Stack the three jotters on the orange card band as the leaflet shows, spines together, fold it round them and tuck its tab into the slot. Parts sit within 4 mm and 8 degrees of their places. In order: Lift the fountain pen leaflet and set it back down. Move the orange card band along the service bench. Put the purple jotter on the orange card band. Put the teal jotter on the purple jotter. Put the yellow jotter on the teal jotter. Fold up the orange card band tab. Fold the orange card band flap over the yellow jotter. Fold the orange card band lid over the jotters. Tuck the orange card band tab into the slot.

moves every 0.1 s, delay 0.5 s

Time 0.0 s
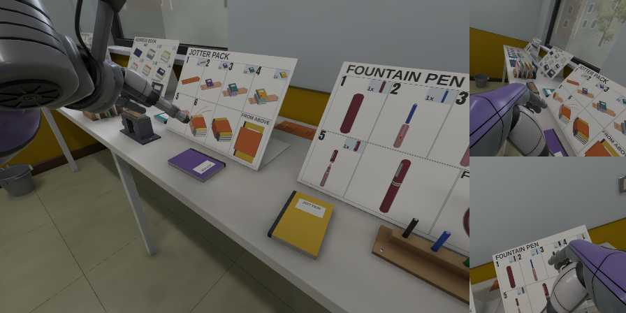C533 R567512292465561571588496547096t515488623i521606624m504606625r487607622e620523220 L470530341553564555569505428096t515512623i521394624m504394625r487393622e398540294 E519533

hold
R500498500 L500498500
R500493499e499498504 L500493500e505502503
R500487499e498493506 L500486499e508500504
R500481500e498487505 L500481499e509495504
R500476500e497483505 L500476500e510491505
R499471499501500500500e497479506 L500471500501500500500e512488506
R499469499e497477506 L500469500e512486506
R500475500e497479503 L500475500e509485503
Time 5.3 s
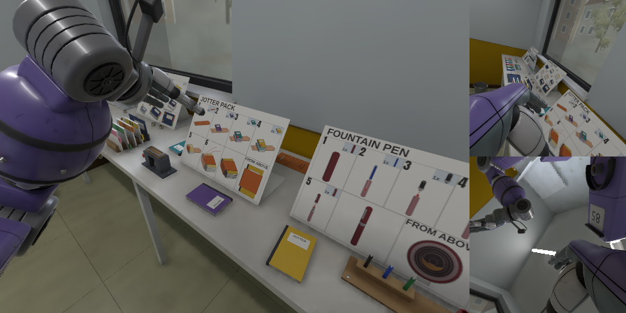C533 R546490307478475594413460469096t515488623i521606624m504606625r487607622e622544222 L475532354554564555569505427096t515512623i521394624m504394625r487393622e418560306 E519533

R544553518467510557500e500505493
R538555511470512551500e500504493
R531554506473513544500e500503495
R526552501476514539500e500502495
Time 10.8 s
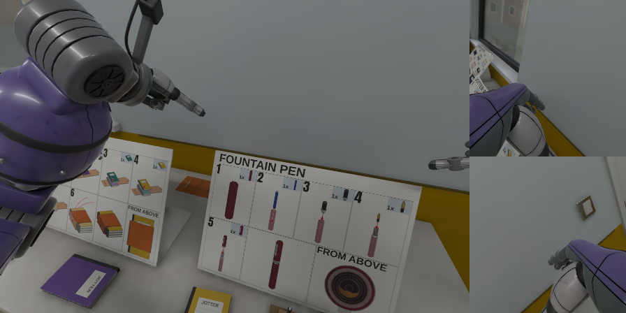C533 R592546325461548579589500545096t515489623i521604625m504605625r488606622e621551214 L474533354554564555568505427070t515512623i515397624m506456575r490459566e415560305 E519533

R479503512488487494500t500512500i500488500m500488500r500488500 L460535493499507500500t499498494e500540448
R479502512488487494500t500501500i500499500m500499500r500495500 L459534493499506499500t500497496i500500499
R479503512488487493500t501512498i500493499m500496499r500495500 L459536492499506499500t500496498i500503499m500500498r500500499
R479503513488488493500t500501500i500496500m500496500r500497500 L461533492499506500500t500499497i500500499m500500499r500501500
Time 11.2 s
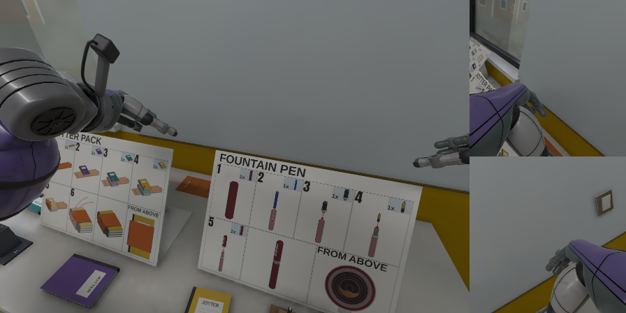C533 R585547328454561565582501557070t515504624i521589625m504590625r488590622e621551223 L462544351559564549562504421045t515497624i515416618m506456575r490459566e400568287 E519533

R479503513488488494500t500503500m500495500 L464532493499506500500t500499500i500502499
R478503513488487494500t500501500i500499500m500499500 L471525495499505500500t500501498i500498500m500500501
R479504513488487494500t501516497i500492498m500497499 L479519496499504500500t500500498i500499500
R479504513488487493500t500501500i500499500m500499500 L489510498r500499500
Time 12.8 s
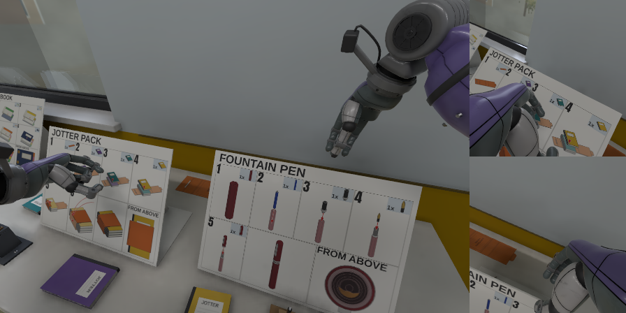C533 R551554345468591474530536588036t515521624i521573625m504573625r488573622e589534275 L429573344568565534544500410033t515487609i515420610m506456574r490459566e402593249 E519533

hold
hold
hold
R499507496
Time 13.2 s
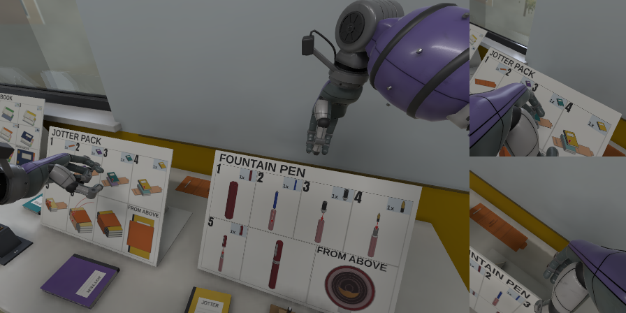C533 R543556349479588457520547586036t515521624i521573625m504573625r488573622e573525283 L429573344568565534544500410033t515487609i515420610m506456574r490459566e402593249 E519533

R497515491
R497520488
R497520488
R497520489
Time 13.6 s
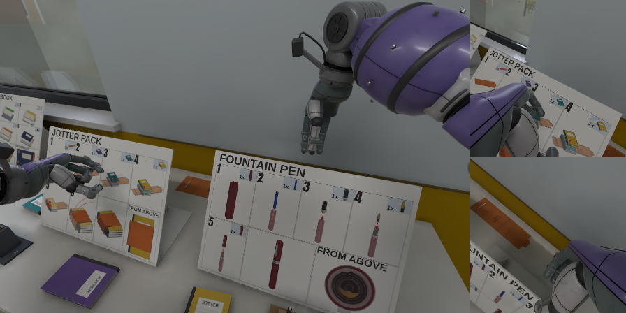C533 R541556350484586452517550585036t515521624i521573625m504573625r488573622e568524284 L429573344569565534544500410033t515487609i515420610m506456574r490459566e402593249 E519533

R497520488
R497519489
R498516490
R498511494
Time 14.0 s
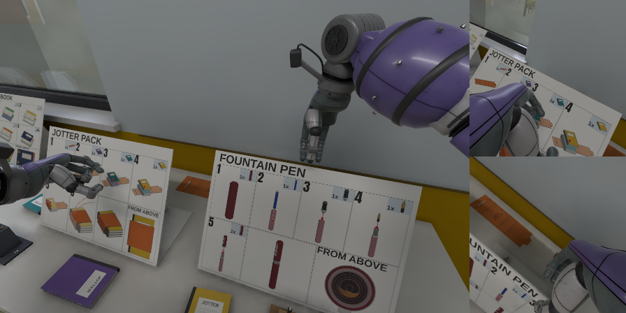C533 R540561347484587453517550585036t515521624i521573625m504573625r488573622e573528283 L429573344569564534544500410033t515487609i515420610m506456574r490459566e402593249 E519533

hold
hold
R500500500t500503500i500497500m500498500r500497500
Rt500505500i500495500m500495500r500495500
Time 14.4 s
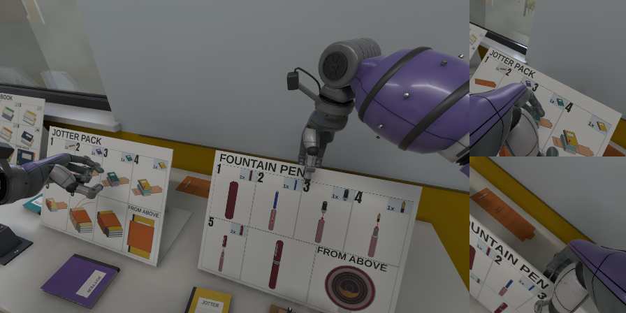C533 R539569342484587453517550585036t515521624i521573625m504573625r488573622e579535281 L429573344569564534544500410033t515487609i515420610m506456574r490459566e402593249 E519533

Ri500495500r500495500
Rt500504500i500495500m500495500r500495500
Rt500503500i500495500m500495500r500495500
Rt500503500i500495500m500495500r500495500
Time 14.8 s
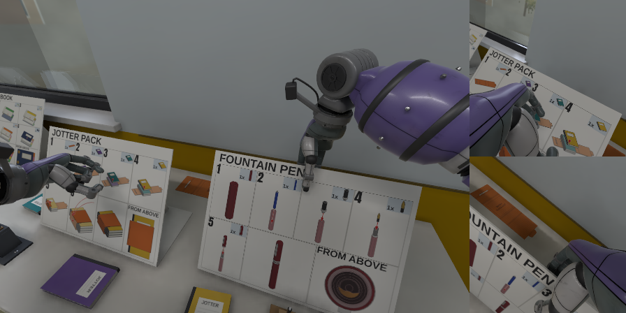C533 R539572341484587453517550585036t515521624i521573625m504573625r488573622e580537280 L429573344569564534544500410033t515487609i515420610m506456574r490459566e402593249 E519533

Rt500503500i500495500m500495500r500495500
Rt500503500i500495500m500495500r500495500
Rt500504500i500495500m500495500r500495500
Ri500495500m500495500r500495500
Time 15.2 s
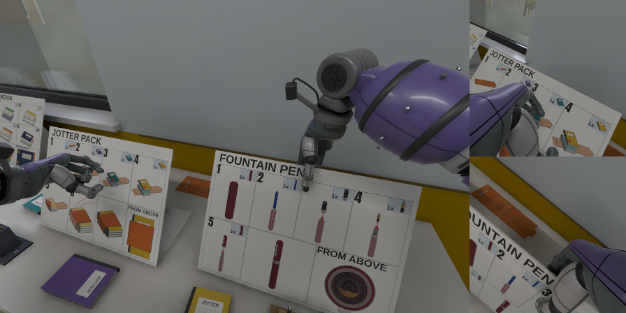C533 R539572341484587453517550585026t515526624i521567625m504568625r488568622e580537280 L429573344569564534544500410033t515487609i515420610m506456574r490459566e402593249 E519533

Rt499504500i500494500m500495500r500495500
Rt499504500i500494500m500495500r500495500
Rt500504500i500499499m500495500r500495500
Rt500504500i500501499m500495500r500496500
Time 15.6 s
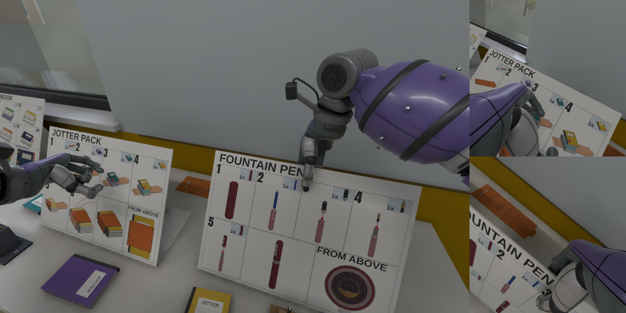C533 R539572341484587453517550585017t516530624i521561626m504561625r488561622e580537280 L429573344569564534544500410033t515487609i515420610m506456574r490459566e402593249 E519533

Rt500504500
Rt500504500m500500499
Rt500501500m500499499r500499500
Rt501513495i499493497m500494497r500497500
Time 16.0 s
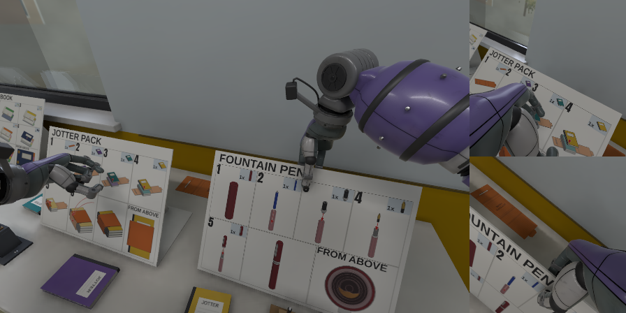C533 R539572341484587453517550585007t515534624i521556626m504555625r488555622e580537280 L429573344569564534544500410033t515487609i515420610m506456574r490459566e402593249 E519533

Rt503526488i499485494m501490496
Rt505535481i499481491m501487493r501494497
Rt505533482i499483492r501493496
R500498500t504533482m501487493
R500489500r501494497
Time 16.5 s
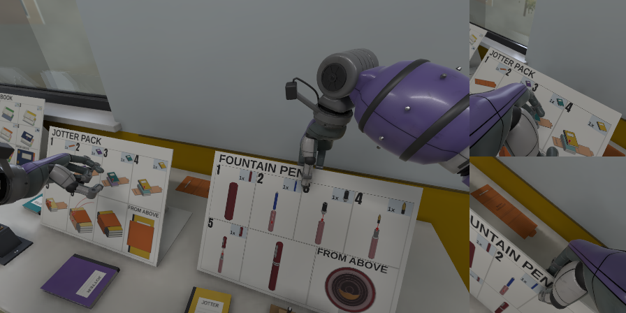C533 R539572341484586453517550585002t515538625i521557625m504553625r488551622e580537280 L429573344569564534544500410033t515487609i515420610m506456574r490459566e402593249 E519533

R501477500m502489494e499480500
R508468498t501534481r501496498e504471497
R518465495
R532470490
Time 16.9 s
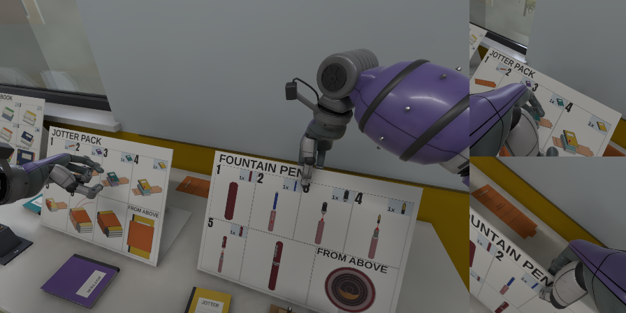C533 R539572341484587453517550585000t516540624i523553624m503551625r487549622e580537280 L429573344569564534544500410033t515487609i515420610m506456574r490459566e402593249 E519533

R542475486
R547478484i494483492r501498499e528490481
R547478484e527483478
R546478484e524482478
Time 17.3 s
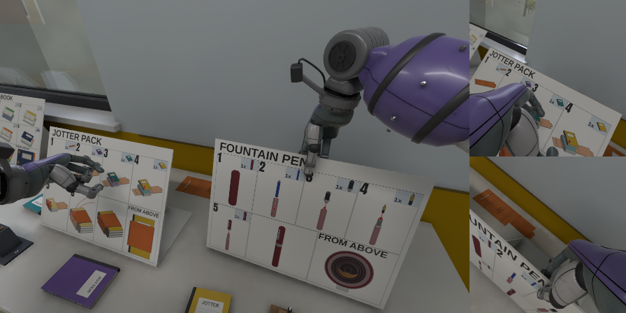C533 R541563340484587453517549585000t518539624i526552624m502550624r488547621e581531280 L429573345569564534544500410033t515487609i515420610m506456574r490459566e402593249 E519533

R546477484t500533482m503489494r500498499e521485479
R546479484e518484480
R545480485t499531482i503480490m502492495e516485479
R537482487t496530483m499493496
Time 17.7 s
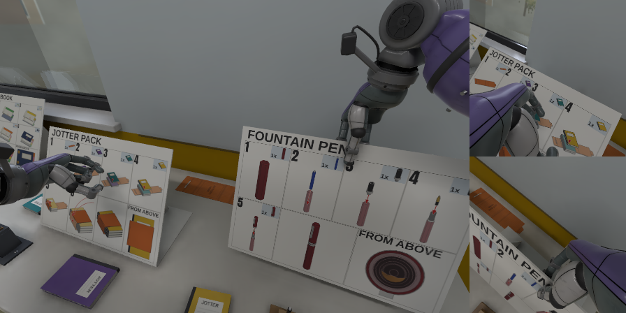C533 R557553335483587453517549585000t517540624i521553624m502550625r488547620e590525274 L429573344569564534544500410033t515487609i515420610m506456574r490459566e402593249 E519533

R526488491
R514493496
Rt495530483i498479490m501490495r500499500
hold
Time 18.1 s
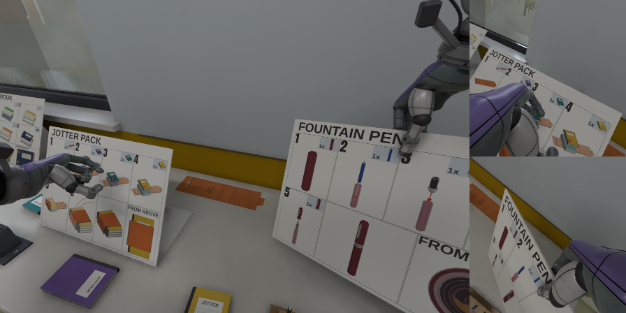C533 R576544328484587453517550585000t520543623i517555625m506549624r488545619e599519265 L429573344569564534544500410033t515487609i515420610m506456574r490459566e402593249 E519533

Rt494531483i498480490r501498499
hold
hold
Rt493531483m499492496r499500500 L500488500500502501500
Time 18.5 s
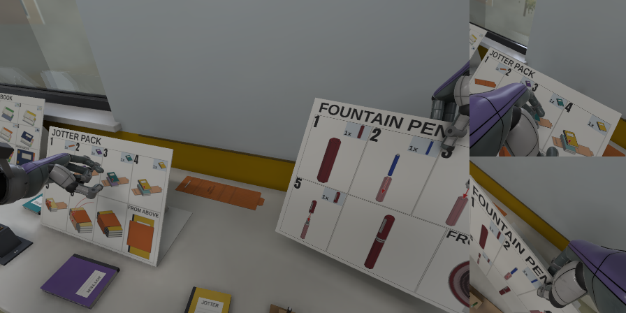C533 R586540325484587453517549585000t520542623i522555625m504550625r488546620e603516260 L429573344569564534544500410033t515487609i515420610m506456574r490459566e402593249 E519533

L502474501500503503500
L507460504500505506500
Rt492531483m501490495r501498500 L515453507499507508500
L527454513499508510500
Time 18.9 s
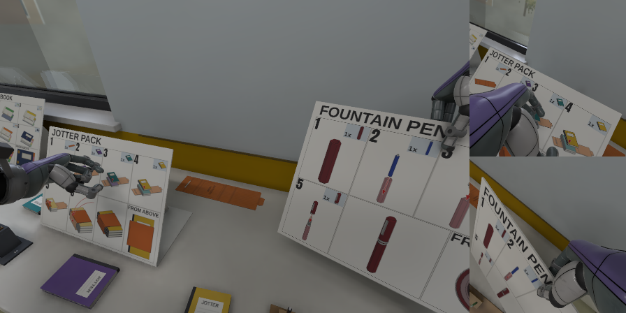C533 R586540325484587453517550585000t520542623i521555625m505550625r489544619e603516260 L429573344569564534544500410033t515487609i515420610m506456574r490459566e402593249 E519533

L539462518499509510500
Rt492531482m503490494r500500499 L547475521500508509500
L549485522500507508500
L539493517500505506500
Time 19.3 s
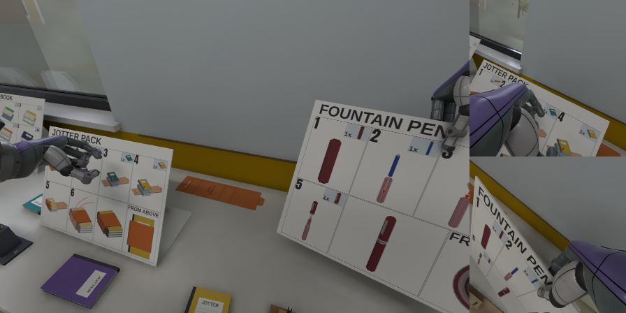C533 R585540325484587453517550585000t519542623i521555625m503550625r488545619e603516260 L431562345566568530539502408033t515487609i515420610m506456574r490459566e397587255 E519533

Rt491531482r500498499 L527498511501504503500e493450507
L519500508501502502500e498466506
L517501509500502501500e507494516
R500500500 L518501510500502501500e516518525
